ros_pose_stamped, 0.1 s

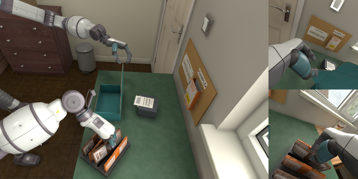R 797 -313 871, 9 -6 -99, 84 -52 11, 4, tips 22 45 154, 29 69 155, 6 69 156. L 837 195 954, 29 -77 -57, -94 -35 0, 31, tips 22 -32 153, 30 -83 154, 6 -83 155. Base. Camera 874 -661 1570, 4 70 -71, 100 1 7
right_pose: {position: {x: 0.7968, y: -0.3133, z: 0.8708}, orientation: {x: 0.872, y: 0.486, z: 0.027, w: 0.047}}
right_gripper: {position: 0.0036}
right_thumb: {thumb_x: 0.0219, thumb_y: 0.0450, thumb_z: 0.1544}
right_index: {index_x: 0.0293, index_y: 0.0690, index_z: 0.1548}
right_middle: {middle_x: 0.0058, middle_y: 0.0691, middle_z: 0.1556}
left_pose: {position: {x: 0.8373, y: 0.1946, z: 0.9535}, orientation: {x: 0.727, y: -0.505, z: 0.383, w: 0.264}}
left_gripper: {position: 0.0306}
left_thumb: {thumb_x: 0.0216, thumb_y: -0.0323, thumb_z: 0.1528}
left_index: {index_x: 0.0296, index_y: -0.0832, index_z: 0.1543}
left_middle: {middle_x: 0.0060, middle_y: -0.0834, middle_z: 0.1546}
base: {forward: 0.0000, left: 0.0000, turn_left: 0.000}

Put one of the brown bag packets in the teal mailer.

right_pose: {position: {x: 0.7969, y: -0.3118, z: 0.9202}, orientation: {x: 0.871, y: 0.487, z: 0.028, w: 0.048}}
right_gripper: {position: 0.0000}
right_thumb: {thumb_x: 0.0227, thumb_y: 0.0608, thumb_z: 0.1497}
right_index: {index_x: 0.0295, index_y: 0.0601, index_z: 0.1515}
right_middle: {middle_x: 0.0063, middle_y: 0.0626, middle_z: 0.1527}
left_pose: {position: {x: 0.8370, y: 0.1948, z: 0.9533}, orientation: {x: 0.727, y: -0.505, z: 0.383, w: 0.264}}
left_thumb: {thumb_x: 0.0217, thumb_y: -0.0318, thumb_z: 0.1525}
left_middle: {middle_x: 0.0060, middle_y: -0.0829, middle_z: 0.1547}
base: {forward: -0.0001, left: -0.0002, turn_left: 0.000}
